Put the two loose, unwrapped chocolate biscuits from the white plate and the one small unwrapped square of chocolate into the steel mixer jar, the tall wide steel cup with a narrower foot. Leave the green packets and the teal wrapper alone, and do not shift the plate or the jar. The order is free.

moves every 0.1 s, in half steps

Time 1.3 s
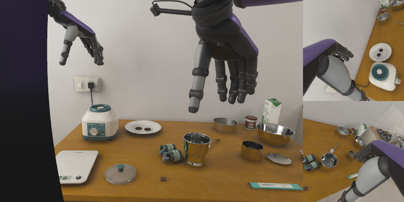C513 R547530387500600500571500570168t526482716i537682718m507683719r478684713l451681680e607463276 L410507494500600500429500429168t526519716i537318718m507317719r478316713l451319680e308518433

R499498498 L495500498
Li499500500m500503500
Li497500500m500534497r500518502l500504502
Li493500500m501577474r501572489l503539511
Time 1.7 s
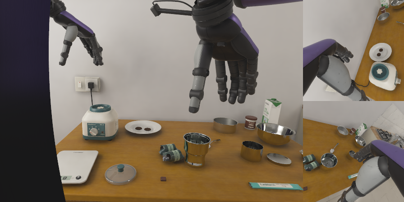C513 R547530387500600500571500570168t526482716i537682718m507683719r478684713l451681680e607463276 L410507494500600500429500429163t526518716i535318718m507340718r478329714l451323682e308518433

R497498497 Li492500499m503593433r503602448l510593492
L499498496i493500499m503565426r504585407l513605443
Lm503526449r503537420l509565421
Lm501506481r501506459l502516440
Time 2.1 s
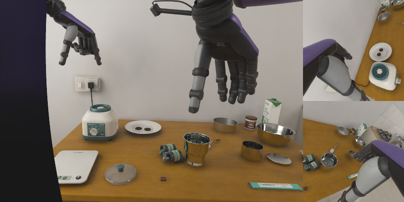C513 R547530387500600500572500570168t526482716i537682718m507683719r478684713l451681680e607463276 L410507494499600500429500429119t526519716i527323719m511423639r482430621l463435620e308517433

Lm500502489l500499478
Lm500500492r501500497l501500496
Ll501500497
Lr500500499l501500497
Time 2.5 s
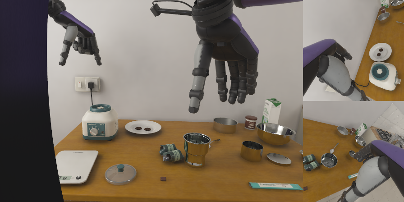C513 R547530387500600500572500570168t526482716i537682718m507683719r478684713l451681680e607463276 L410507494500600500429500429119t526519716i526323719m511424630r483430616l463433608e308518433

Ll501499497
R501498496 L501500497t500495501i500506500l500498497
R505498485 L508502499t500489501i500512500
R511498473 L517506500t500486501i500512500
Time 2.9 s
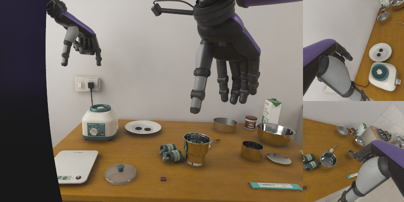C513 R548530385500600500572500570168t526482716i537682718m507683719r478684713l451681680e608464274 L412508494500600499429499430106t527510717i526333719m511424630r483430616l462431605e308517433

R521498457 L527512503t500487501i500511500
R530498442 L536518504t500487500i500513500l501500500
R538498427e538514429 L545526507503496497500t500488500i500513500
R543500417e541512418 L550530510502492495500t500489500i500512500e507472513
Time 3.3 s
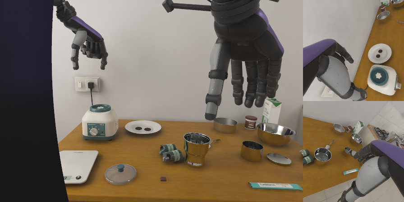C513 R555530374501600502571498570168t526481716i537682718m507683719r478684713l451681680e615465262 L420512496498600499430497429084t527495718i526347719m511424630r483430616l463431605e307510434

R544500416e537516414 L550532510502490495500t500489500i500512500e516484515
R542496421e531516419 L546530511504490494500t500489500i500512500e528500518
R536500430e525514427 L546534511506488492500t500490500i500512500e532512518
R533500437 L552534513506488492500t500490500i500512498e540522522
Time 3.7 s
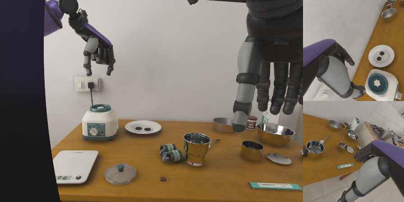C513 R565530356500600502571498570168t526481716i537682718m507683719r478684713l451681680e622466242 L432521499497600498437497423061t527481718i526364719m511424630r483430616l463431605e310505437

R529498443 L553538513506488492500t500490500i500512492e561542527
R525498451 L559538511506486494500t500490500i501511486e572556529
R518498462 L558544509504486494500t500490498i502510482
R513498472 L555546512505484496500t500490491i501504491
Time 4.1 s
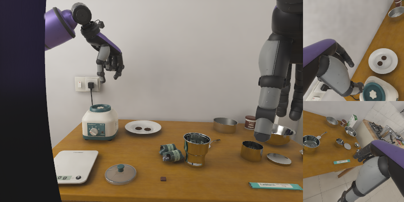C513 R571530346500600502571499570168t526481716i537682718m507683719r478684713l451681680e625467229 L445530503499600499446498416039t527467717i528380701m511424630r483430616l463431605e321513443

R507498485 L553548513503484497500t501490485i501502493
R502498493 L553550511503484497500t500493487
L552550509503484497500t500495489i500501498
L550552510504484499500t501496492
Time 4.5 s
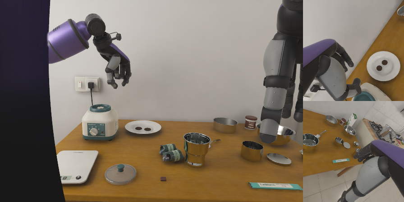C513 R572530344500600500572500570168t526481716i537682718m507683719r478684713l451681680e626467227 L457542506500600498458498409029t527457700i529380698m511424630r483430616l463431605e334522446

L548552508504484499500t500497501i500503499m500500499r500500499l500500499
L548554508504484499500t500501504i500501500m500501500r500499500
L545556507504484499500t501499498m500500501r500500501l501500500
L543558508504484499500t501499495m500500501r500500501l501500500
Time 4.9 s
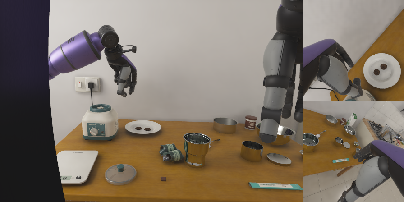C513 R572530344500600500572500570168t526481716i537682718m507683719r478684713l451681680e626467228 L468555508500600498470498405027t528456699i529381698m511424630r483430616l463431604e347530447

L541560507504484499500i500499500
L539562507504486499500
L536564506504486499500t500500499
L534564505504486499500
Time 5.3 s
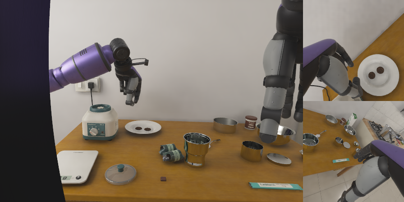C513 R572530344500600500572500570168t526481716i537682718m507683719r478684713l451681680e626467228 L476569511500600498482498402027t529455696i529380698m511424630r483430616l463431604e357538446

L529566504504486499500
L527566505504488499500e547534490
L522568503504490499500e540532488
L518568502504490499500e537534485
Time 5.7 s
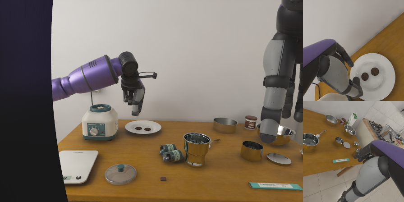C513 R572530344500600500572500570168t526481716i537682718m507683719r478684713l451681680e626467228 L482584512500600499491499400027t529455696i529380698m511424630r483430616l463431604e364545444

L513564500504492499500e533532484
L508558499504494499500e527528486
L504546501
L502538499
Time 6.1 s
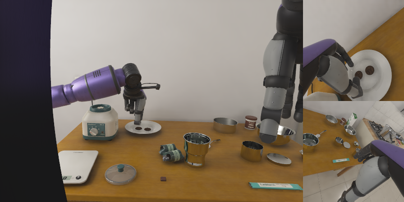C513 R572530344500600500572500570168t526481716i537682718m507683719r478684713l451681680e626467228 L484595513499600499494499400027t529455696i529380698m511424630r483430616l463431604e366550441

L501528497
L499520496
L499510498
L497504499
